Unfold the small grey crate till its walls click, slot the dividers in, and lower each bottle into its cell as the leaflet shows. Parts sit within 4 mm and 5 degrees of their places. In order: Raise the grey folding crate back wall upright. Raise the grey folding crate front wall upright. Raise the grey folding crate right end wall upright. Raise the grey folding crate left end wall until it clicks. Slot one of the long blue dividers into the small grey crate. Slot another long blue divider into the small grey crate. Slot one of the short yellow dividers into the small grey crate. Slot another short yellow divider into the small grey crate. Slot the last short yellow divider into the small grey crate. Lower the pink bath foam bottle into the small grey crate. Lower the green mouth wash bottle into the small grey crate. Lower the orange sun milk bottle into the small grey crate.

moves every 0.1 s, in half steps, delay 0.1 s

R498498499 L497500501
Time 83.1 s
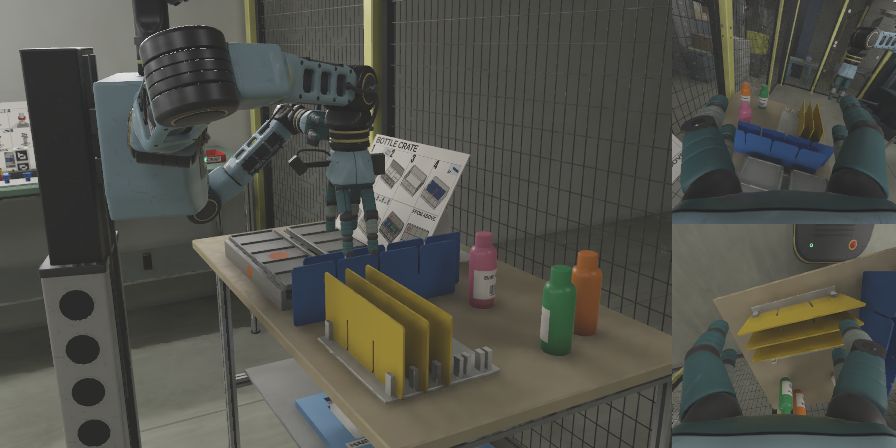C516 R503574491500600500480500598112t519434631i519566631m481566631r481434631e458511429 L502551608556507417420479444112t519566631i519434631m481434631r481566631e414594638

R498494499 L498494499
R498484499e500482500 L498484499e500484500
R497466501e502466501 L498466499e500466500
R497448501e500450500 L497448501e502450501
R497434501e499442502 L497434501e506444505
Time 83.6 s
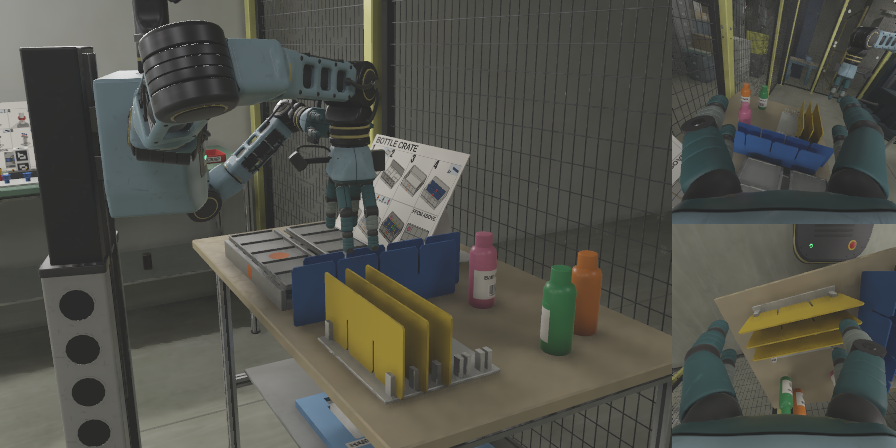C516 R503570491500600500480500598112t519434631i519566631m481566631r481434631e458507429 L502547608555507417420479444112t519566631i519434631m481434631r481566631e414590638

R498436499e499442502 L497436501e506444505
R498442499e499444502 L497442501e504446502
R497446501e500446500 L498446499e500446500
R497446501e500446500 L498446499e500446500
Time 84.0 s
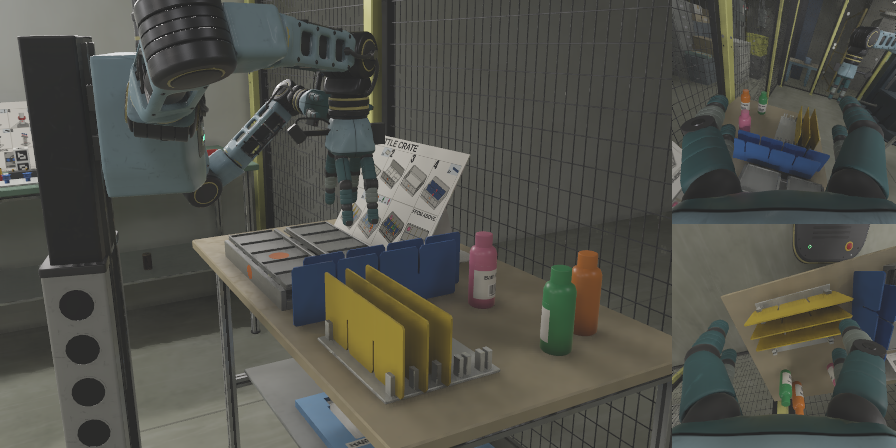C516 R503560491500600500480500598112t519434631i519566631m481566631r481434631e458497429 L502537608555507417420479444112t519566631i519434631m481434631r481566631e415581638

R497446501e502446501 L498446499e500446500
R498446499e500446500 L497446501e500446500
R498450499e502446501 L497450501e499448497
R498458499e502448501 L497458501e495450493
